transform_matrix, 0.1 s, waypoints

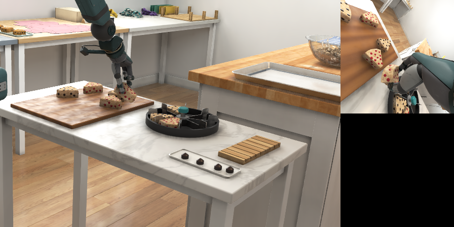R 629 -203 103, -1 -23 -97, 100 -5 0, 19, tips 16 23 124, 15 71 125, 7 44 68. Base. Camera -882 -834 534, 91 28 -30, 32 -94 8
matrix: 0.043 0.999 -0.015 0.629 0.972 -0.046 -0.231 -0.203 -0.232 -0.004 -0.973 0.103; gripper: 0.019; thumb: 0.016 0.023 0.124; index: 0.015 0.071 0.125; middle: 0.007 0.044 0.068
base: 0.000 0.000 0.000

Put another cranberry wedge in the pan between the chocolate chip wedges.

matrix: 0.141 0.989 -0.038 0.652 0.962 -0.147 -0.229 -0.283 -0.232 -0.005 -0.973 0.106; gripper: 0.005; thumb: 0.016 0.026 0.123; index: 0.015 0.068 0.125
base: 0.000 0.000 -0.001
